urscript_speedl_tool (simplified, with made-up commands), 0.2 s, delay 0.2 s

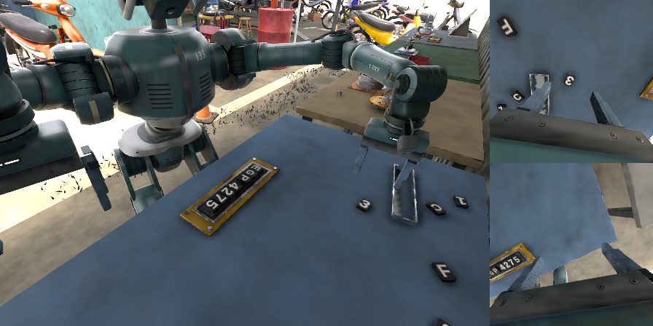R -239 256 217, 1 100 0, -79 1 -61, 110. L 310 350 442, -1 100 2, -83 -1 56, 76. Base. Camera 468, 2 59 81, 100 -3 0

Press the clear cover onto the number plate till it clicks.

right: speedl(in_tool([0.000, 0.000, 0.000, 0.00, 0.00, 0.00]), a=5)
right: rq_move(0)
left: speedl(in_tool([-0.088, -0.151, 0.072, -0.04, -0.03, -0.14]), a=5)
left: rq_move(80)
set_base([0.000, 0.000, 0.00])
